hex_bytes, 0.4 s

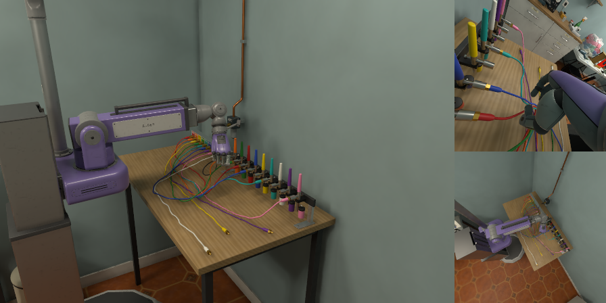R -7 600 1367, 1 99 13, 14 13 -98, 6, tips 17 30 104, 18 66 105, 7 35 83, -9 32 77, -18 31 68. Base. Camera 742, 0 36 93, 100 0 0

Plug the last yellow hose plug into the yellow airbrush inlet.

783CE684F7CC88ADB5EFA80080080080080080080280781C8008058127FE809812800800800
